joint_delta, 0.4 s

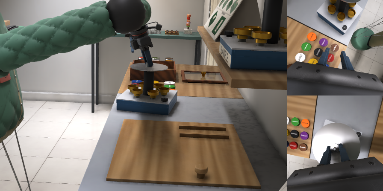R joints 110 0 -95 98 -91 77 -104, 639 326 192, 31 13 -94, 39 -92 0, 26. L joints 123 95 -107 110 117 -91 -56, 571 599 198, 12 -47 -88, -97 -25 1, 37. Torso joints 530. Base. Camera 712 -1442 547, -5 96 -27, 100 6 3

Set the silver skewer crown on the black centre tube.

R501498499499501504499518 L500500500499500500500500 B500500500
